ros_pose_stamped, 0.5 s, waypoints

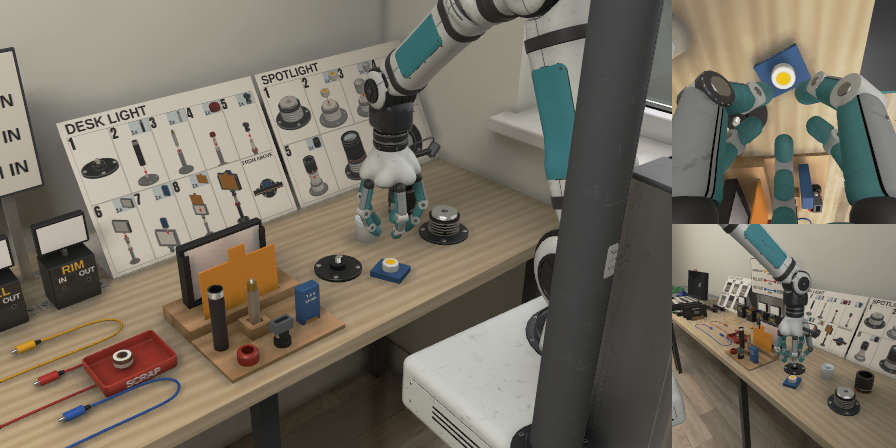R 522 -36 107, -1 0 -100, -61 79 1, 41, tips 0 -29 147, 27 -9 147, 17 23 147, -17 23 146, -27 -9 147. Base. Camera -424 683 753, 74 -47 -48, -55 -84 -2
pose: {position: {x: 0.5223, y: -0.0361, z: 0.1069}, orientation: {x: 0.322, y: -0.947, z: -0.002, w: 0.006}}
gripper: {position: 0.0412}
thumb: {thumb_x: 0.0000, thumb_y: -0.0286, thumb_z: 0.1467}
index: {index_x: 0.0273, index_y: -0.0092, index_z: 0.1470}
middle: {middle_x: 0.0173, middle_y: 0.0230, middle_z: 0.1470}
ring: {ring_x: -0.0168, ring_y: 0.0230, ring_z: 0.1464}
little: {little_x: -0.0269, little_y: -0.0086, little_z: 0.1466}
base: {forward: 0.0000, left: 0.0000, turn_left: 0.000}

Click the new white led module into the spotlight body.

pose: {position: {x: 0.5212, y: -0.0388, z: 0.0281}, orientation: {x: 0.320, y: -0.947, z: 0.000, w: 0.004}}
gripper: {position: 0.0410}
thumb: {thumb_x: 0.0000, thumb_y: -0.0292, thumb_z: 0.1468}
index: {index_x: 0.0282, index_y: -0.0091, index_z: 0.1471}
middle: {middle_x: 0.0173, middle_y: 0.0228, middle_z: 0.1469}
ring: {ring_x: -0.0174, ring_y: 0.0237, ring_z: 0.1465}
little: {little_x: -0.0269, little_y: -0.0090, little_z: 0.1466}
base: {forward: 0.0001, left: 0.0000, turn_left: 0.000}
